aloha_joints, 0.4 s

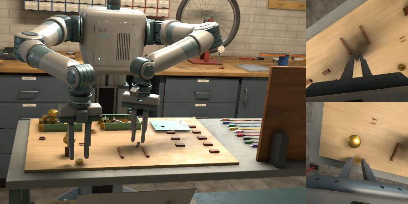R joints 88 21 -94 55 -89 84 -152, 782 -198 926, 0 0 -100, -11 99 0, 36. L joints 98 13 -111 84 -80 72 46, 649 23 924, 0 0 -100, -37 -93 0, 24. Torso joints 722. Base. Camera 2021 -291 1481, -93 24 -28, 23 97 7
[1.711, 0.235, -1.939, 1.470, -1.397, 1.252, 0.807, 0.19, 1.531, 0.363, -1.643, 0.967, -1.556, 1.475, -2.652, 0.28, 0.722, 0.000, 0.000, 0.000]

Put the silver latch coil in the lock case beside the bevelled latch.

[1.693, 0.232, -1.951, 1.472, -1.420, 1.234, 0.825, 0.19, 1.531, 0.363, -1.643, 0.967, -1.556, 1.475, -2.652, 0.28, 0.722, 0.000, 0.000, 0.000]
